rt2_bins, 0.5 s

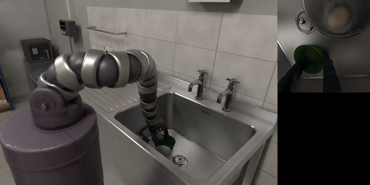R 580 -24 634, 24 -8 -97, -92 30 -26, 60. Camera -193 -569 1458, 66 61 -43, 68 -73 0

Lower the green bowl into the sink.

0 117 131 154 128 128 128 122
